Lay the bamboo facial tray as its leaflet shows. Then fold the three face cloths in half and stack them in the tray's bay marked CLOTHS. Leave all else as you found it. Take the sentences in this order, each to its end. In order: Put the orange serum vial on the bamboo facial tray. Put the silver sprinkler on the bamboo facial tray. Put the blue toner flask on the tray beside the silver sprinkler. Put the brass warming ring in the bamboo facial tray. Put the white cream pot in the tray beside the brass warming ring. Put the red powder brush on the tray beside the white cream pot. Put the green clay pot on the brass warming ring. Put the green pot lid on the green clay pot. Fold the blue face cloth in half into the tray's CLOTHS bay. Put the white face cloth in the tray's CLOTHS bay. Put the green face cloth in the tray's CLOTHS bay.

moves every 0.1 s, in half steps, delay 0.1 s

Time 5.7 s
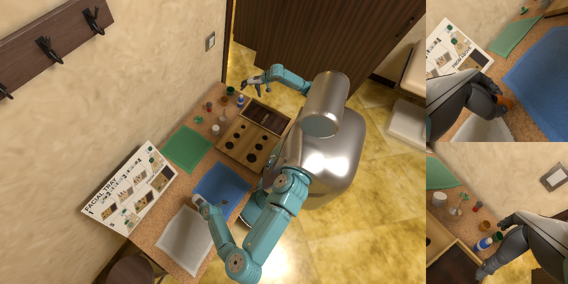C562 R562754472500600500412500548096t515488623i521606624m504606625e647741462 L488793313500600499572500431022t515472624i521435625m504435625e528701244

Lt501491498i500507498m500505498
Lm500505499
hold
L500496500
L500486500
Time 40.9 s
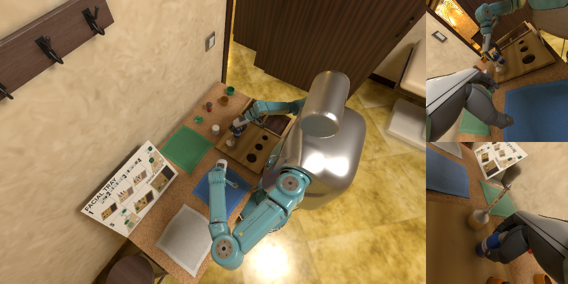C562 R543785421500600499401500489033t515522624i521571625m504570625e634756444 L516764347500600500485500401070t515496625i521411626m504410625e516697255

R500508500
R500506500
R500504500
R500506500
hold
R500500500
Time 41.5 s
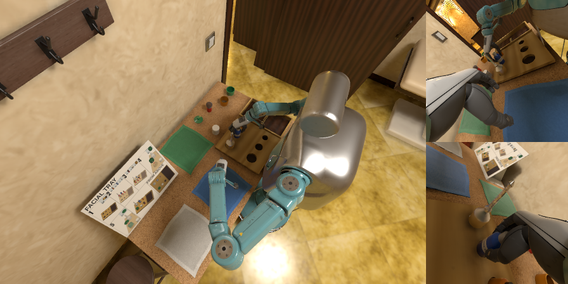C562 R543787421500600499401500489033t515522624i521570625m504570624e634756444 L516764347500600500485500401070t515496625i521411626m504410625e516697255

hold
R500500500
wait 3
Rt501512497i500493498m500497499
Rt500504500i500497500m500499500
Rt500499500i500501500m500501500
Rt500499500i500501500m500501500
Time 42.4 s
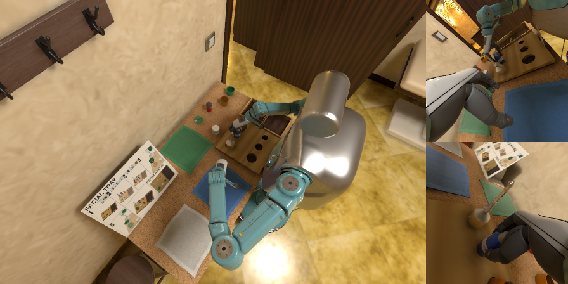C562 R543787421500600499401500489034t515521624i521571626m504571625e634756444 L516764347500600500485500401070t515496625i521411626m504410625e516697255

Rt500499500i500502500m500502500
Rt500498500i500503500m500503500
Rt500495500i500507500m500506500
Rt500490500i500511500m500511501
Rt500492500m500509501
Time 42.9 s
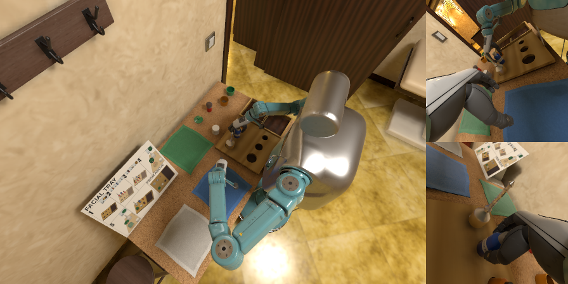C562 R543787421500600499401500489044t515517624i521576626m504576625e634756444 L516764347500600500485500401070t515496625i521411626m504410625e516697255

hold
Rm500502500
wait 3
R500492500
R500484500
R500474500
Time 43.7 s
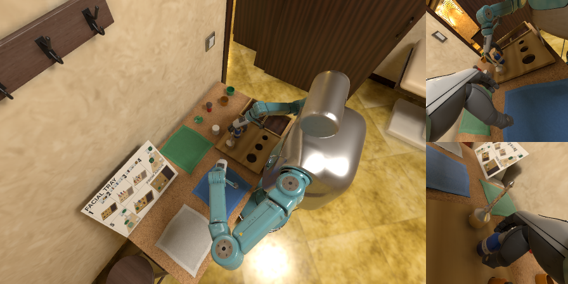C562 R543785421500600499401500489058t515510624i521583626m504583626e633756444 L516764347500600500485500401070t515496625i521411626m504410625e516697255

R502466500
R500454500
R500446502
R498444508
R498448518t500498500i500502500m500502500
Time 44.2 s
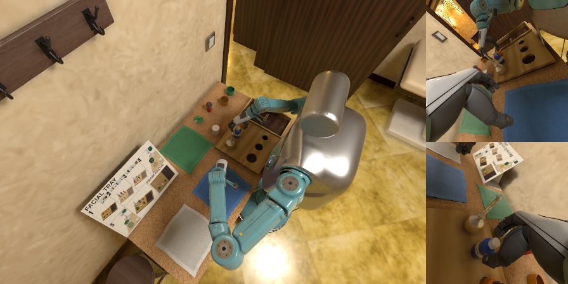C562 R543774421500600499401500489058t515510624i521583626m504583626e628755447 L516764347500600500485500401070t515496625i521411626m504410625e516697255

R494466542
R490486559502498500500t500497500i500502500m500502500
R489498571502496500500t500497500i500503500m500503500
R489500575t500497500
R489502575500498500500t500496500i500504500m500504500
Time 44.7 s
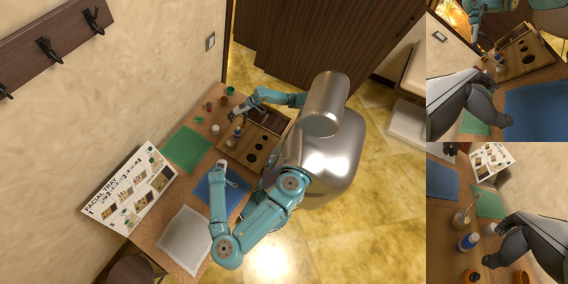C562 R541768435500600500401500487064t515507625i521586626m504586626e628749455 L516764347500600500485500401070t515496625i521411626m504410625e516697255

R489502573500496500500
R487502573t500496500i500504500m500504500
R487504573500498500500
R483512572t500497500m500503500
R479518571502498500500i500502500
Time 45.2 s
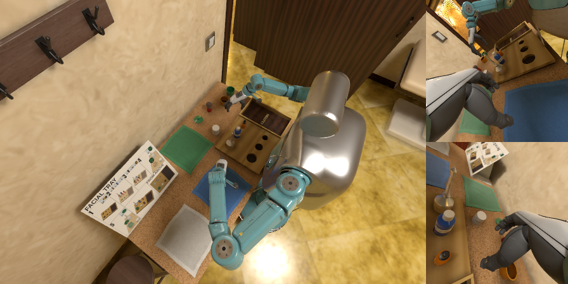C562 R538769455500600500401500484073t515503625i521591626m504591626e628744462 L516764347500600500485500401070t515496625i521411626m504410625e516697255

R476522567
R474522566500498500500t500499500m500501500
R474524566500498500500
R474524566t500499500i500501500m500501500
R475524564502498502500m500501500
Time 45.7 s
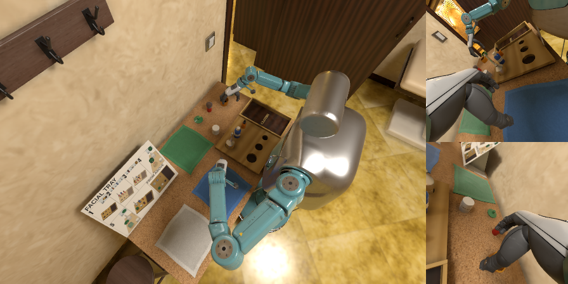C562 R531775473501600500402501483077t515501625i521593626m504593626e621741464 L516764347500600500485500401070t515496625i521411626m504410625e516697255

R477524565t500499500i500501500m500501500
R481526555500498500500
R483526541
R488528526
R495530513502500500500
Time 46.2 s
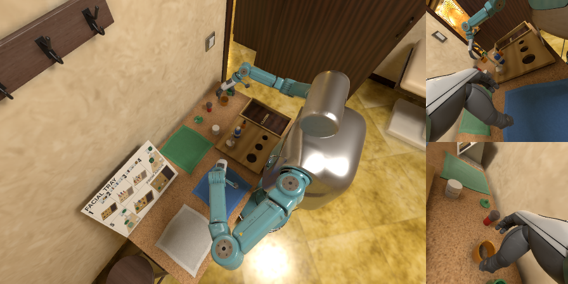C562 R526782488500600500402500481079t515500624i521594626m504594626e613738465 L516764347500600500485500401070t515496625i521411626m504410625e516697255

R499526506
R500520502
R500510500
hold
hold
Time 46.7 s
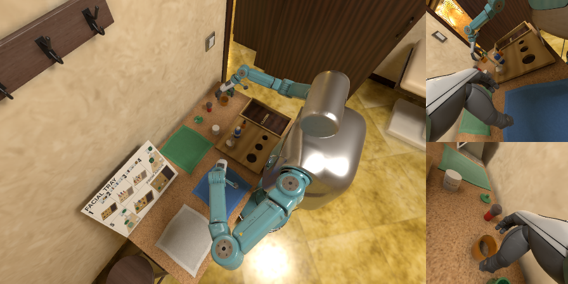C562 R525787489500600500402500481079t515500624i521594626m504594626e612738464 L516764347500600500485500401070t515496625i521411626m504410625e516697255

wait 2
R500504500
R500508500i500501500
R498514500i499500500
R498518500t500501500i500499500m500499500
R498522500t501504501
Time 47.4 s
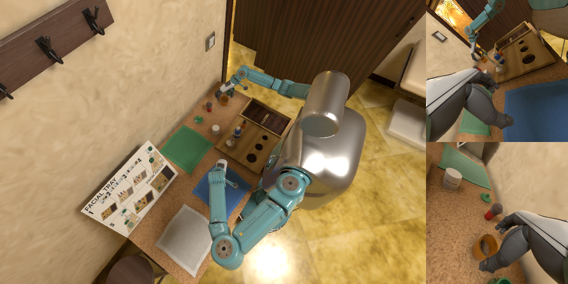C562 R525789489500600500402500481079t515499624i521594626m504594626e611739463 L516764347500600500485500401070t515496625i521411626m504410625e516697255

R500526500t500502500
R500524500t500502500
R500520500t500507500i500496500m500497499
R498514500t500499500i500499500m500499500
R498510502498500500500
